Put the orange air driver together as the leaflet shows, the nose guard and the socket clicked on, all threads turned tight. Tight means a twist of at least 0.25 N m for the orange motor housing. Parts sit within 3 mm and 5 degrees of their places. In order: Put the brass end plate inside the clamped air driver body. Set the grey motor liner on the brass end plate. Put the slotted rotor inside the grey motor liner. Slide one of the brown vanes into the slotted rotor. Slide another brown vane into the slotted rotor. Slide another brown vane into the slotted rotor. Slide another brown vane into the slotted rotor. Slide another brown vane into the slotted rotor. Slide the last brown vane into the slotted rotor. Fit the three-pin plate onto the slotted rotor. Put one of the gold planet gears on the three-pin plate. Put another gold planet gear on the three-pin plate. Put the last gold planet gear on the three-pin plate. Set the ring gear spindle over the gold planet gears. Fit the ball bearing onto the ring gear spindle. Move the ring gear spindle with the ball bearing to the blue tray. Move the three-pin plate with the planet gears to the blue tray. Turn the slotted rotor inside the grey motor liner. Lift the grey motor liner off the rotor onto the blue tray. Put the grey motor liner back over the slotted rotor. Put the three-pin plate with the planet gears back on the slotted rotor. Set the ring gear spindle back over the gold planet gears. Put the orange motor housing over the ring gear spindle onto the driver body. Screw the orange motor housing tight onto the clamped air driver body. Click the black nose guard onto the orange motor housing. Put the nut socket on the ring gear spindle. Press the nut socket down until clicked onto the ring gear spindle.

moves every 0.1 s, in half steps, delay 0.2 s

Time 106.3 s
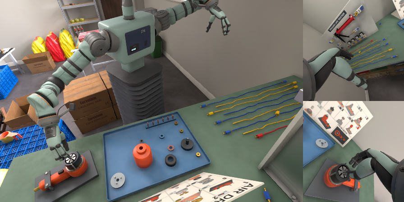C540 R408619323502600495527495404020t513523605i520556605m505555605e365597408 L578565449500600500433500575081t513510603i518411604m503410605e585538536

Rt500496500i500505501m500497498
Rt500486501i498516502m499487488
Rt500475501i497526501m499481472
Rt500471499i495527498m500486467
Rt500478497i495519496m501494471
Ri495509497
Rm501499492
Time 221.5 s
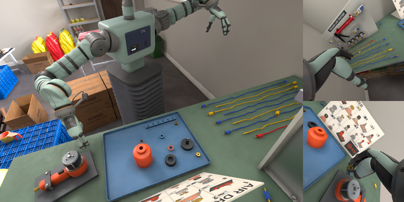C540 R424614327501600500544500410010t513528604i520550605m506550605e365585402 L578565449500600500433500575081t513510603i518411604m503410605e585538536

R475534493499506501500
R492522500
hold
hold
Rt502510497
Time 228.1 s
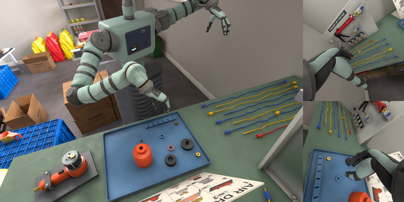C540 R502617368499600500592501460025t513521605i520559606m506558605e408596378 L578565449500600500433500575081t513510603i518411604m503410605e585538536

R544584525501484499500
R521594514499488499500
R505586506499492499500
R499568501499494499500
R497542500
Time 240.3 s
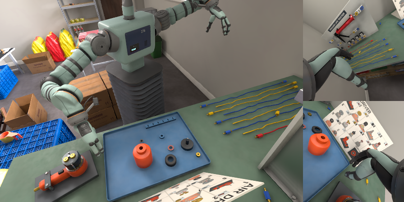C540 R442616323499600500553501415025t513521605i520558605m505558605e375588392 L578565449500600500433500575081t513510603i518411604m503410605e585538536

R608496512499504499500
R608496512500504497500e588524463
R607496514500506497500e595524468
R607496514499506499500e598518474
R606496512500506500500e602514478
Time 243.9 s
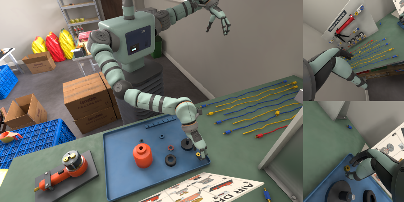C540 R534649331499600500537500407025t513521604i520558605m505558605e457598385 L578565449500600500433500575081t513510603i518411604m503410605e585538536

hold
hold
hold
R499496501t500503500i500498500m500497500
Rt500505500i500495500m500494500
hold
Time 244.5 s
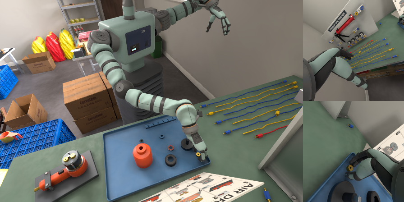C540 R534651331500600500537500407025t513521604i520558605m505558605e459598386 L578565449500600500433500575081t513510603i518411604m503410605e585538536

Rt500504500i500495500m500494500
Rt500504500i500495500m500494500
Rt500504500i500495500m500494500
Rt500499500i500495500m500499499
Rt500502500i500499500m500498499
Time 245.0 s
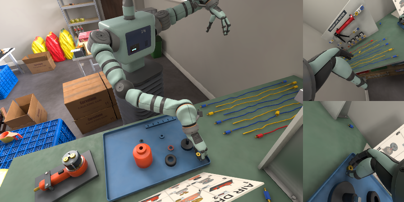C540 R534651331500600500537500407013t513526605i520552605m505551606e459598386 L578565449500600500433500575081t513510603i518411604m503410605e585538536

Rt500507498i499499499m500496498
Rt501512497i499498499m500494498
Rt501510497m500495498
Ri499496499
Rt500508498m499495498
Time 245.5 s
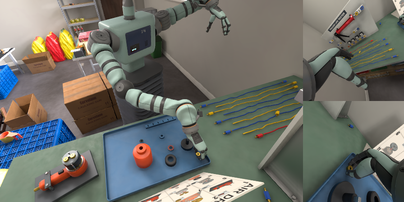C540 R534651331499600500537500407011t513526605i520550605m506549606e459598386 L579565449500600500433500575081t513510603i518411604m503410605e585538536

hold
hold
R497470503
R497442503
R496418501e491474481
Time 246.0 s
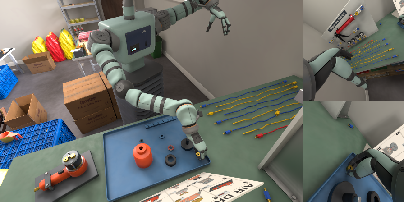C540 R534651331500600500537500407010t514527605i520550605m505549606e459598386 L579565449500600500433500575081t513510603i518411604m503410605e585538536

R494400500500502500500
R486392494500504500500
R474396486501506499500t499510497
R452412474500506500500t499511497i500495499m500495498
R428432462500508500500t499512496i500495498
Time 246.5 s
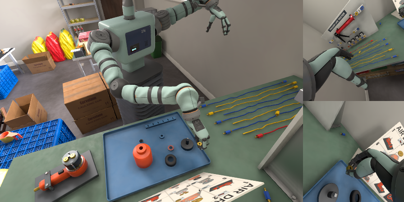C540 R533629330500600500535500406010t514527605i520550605m505549606e455592381 L578565449500600500433500575081t513510603i518411604m503410605e585538536

R407458460500512500500
R397478464500516500500m500494497e432500481
R392490471500518500500e427506485
R391496478501520501500e425510492
R390498486501522501500
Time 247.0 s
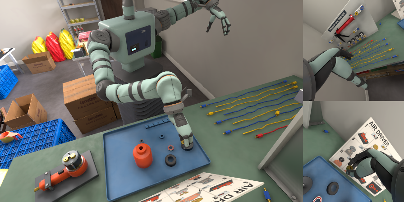C540 R513614321500600500526499403010t512527604i521550605m505549606e441590375 L578565449500600500433500575081t513510603i518411604m503410605e585538536

R390498495500526500500
R391498502500528500500
R389498506501530501500t501511497
R389498512501534501500
R389498514501536501500
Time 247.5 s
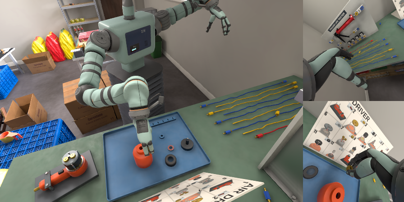C540 R483613317501600499504499400010t512527604i521550605m506549606e419593375 L578565449500600500433500575081t513510603i518411604m503410605e585538536

R393498516501536501500
R397500518501538501500
R401500519501540501500
R406498518501538501500
R410498517501538501500
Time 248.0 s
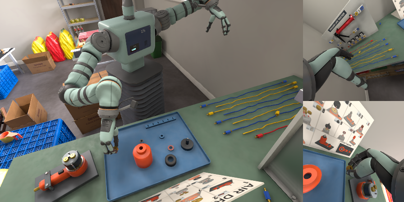C540 R453613320500600499471500404010t513527605i521550605m506549606e398593380 L578565449500600500433500575081t513510603i518411604m503410605e585538536

R414498516500540500500
R417498513500540500500
R419500512501538501500e457464515
R423502510501538501500e457446512
R425502509500538500500e463448512
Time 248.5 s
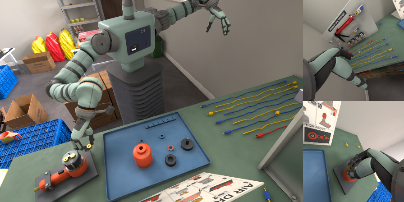C540 R429613324500600499439500421010t513527605i521550605m506549606e384588385 L578565449500600500433500575081t513510603i518411604m503410605e585538536

R427506506501538499500t502511497e471464513
R433514504501536501500e481478509
R453526502501526501500e493500507
R474530502500516500500t501509497m499495498e501518504
R490518501t500508498i499497499e504516502
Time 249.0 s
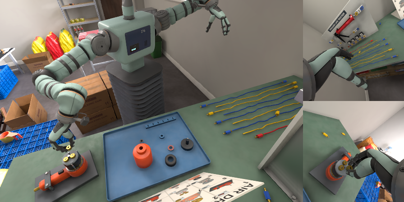C540 R409616326500600500415500447010t513527605i521550605m506549606e374577389 L578565449500600500433500575081t513510603i518411604m503410605e585538536

R498506504m499496499
hold
R500496503
hold
hold
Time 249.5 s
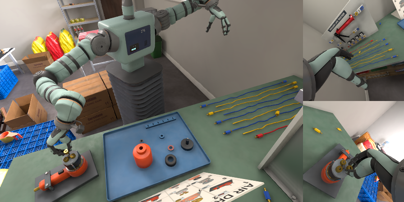C540 R405621326500600500412500453010t514527605i520550605m505549606e373580390 L578565449500600500433500575081t513510603i518411604m503410605e585538536

hold
R500496503500502500500
hold
hold
hold
hold
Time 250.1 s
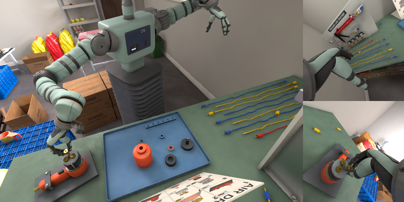C540 R405621326500600500411500454010t514527605i520550605m505549606e374579390 L578565449500600500433500575081t513510603i518411604m503410605e585538536

R500496503
R501496504
hold
Rt499508498i499496499
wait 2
R501496501501500501500
R501498501503500503500
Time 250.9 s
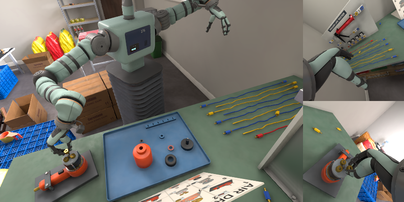C540 R405621326500600500411500454010t513527605i520550605m505549606e374579390 L578565449500600500433500575081t513510603i518411604m503410605e585538536

R501500501501500504500
R500500503
R500500503501500501500
R500502503
hold
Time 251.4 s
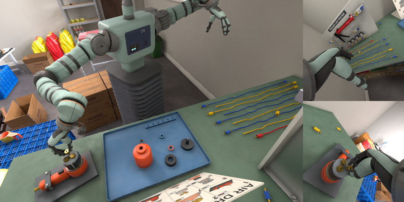C540 R406621326498600501411498454010t513527605i520550605m505549606e375579389 L578565449500600500433500575081t513510603i518411604m503410605e585538536

R500500503
R498504504
R497506503
R499506501
R500506503
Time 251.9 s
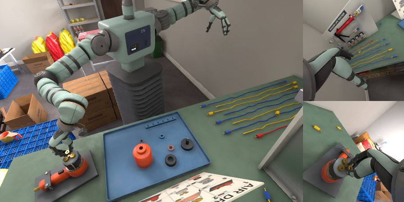C540 R406623326497600502411499454010t513527605i520550605m505549606e375580389 L578565449500600500433500575081t513510603i518411604m503410605e585538536

R500502503
hold
Rt500509497m500495498
Rt500510496i499495498m500494497
Rt500511496
Rt500508498i499496499m500495498
Rt500503500i500499500m500499500
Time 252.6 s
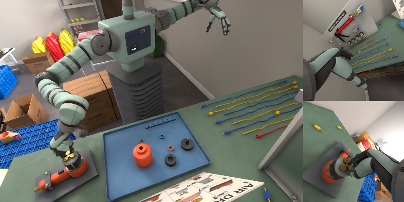C540 R406624326497600502411498454009t513527604i520550605m505549606e375581389 L578565449500600500433500575081t513510603i518411604m503410605e585538536

Rt500499500i500501500m500501500
Rt500499500i500502500m500502500
Rt500498500i500502500m500502500
Rt500498500i500503500m500503500
Rt500494500i500506500m500507500
Rt500494500i500505500
Rt500494500i500503500
Rt500495500m500502499
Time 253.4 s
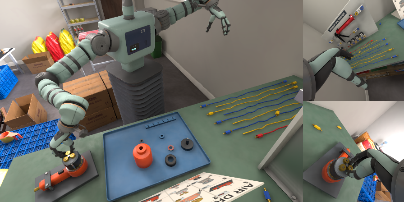C540 R406624326497600502411499454016t513524604i520554605m505553606e375581389 L578565449500600500433500575081t513510603i518411604m503410605e585538536

R500494503
R500476503
R500460503t500501500
R500468503t500503500
hold
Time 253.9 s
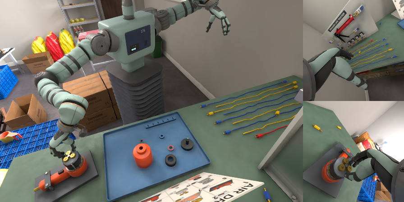C540 R406622326497600502411499454027t513518604i520557605m505558605e375580389 L578565449500600500433500575081t513510603i518411604m503410605e585538536

hold
hold
Rt500501500
hold
R507490499500496500500t500494500i500507500m500506500
R523476493500488500500t500488500i500512500m500512500
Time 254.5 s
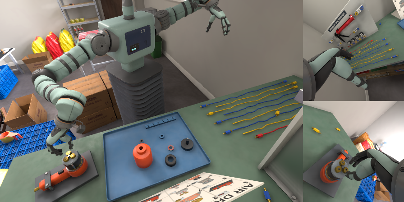C540 R406619326497600502411499454024t513521604i520557605m505558605e374577389 L578565449500600500433500575081t513510603i518411604m503410605e585538536

R546472485499480499500t500483500i500517500m500516500
R569476478499472499500t500481500i500518500m500518500
R585486477500468500500
R592492482499466499500
R594494490499464499500
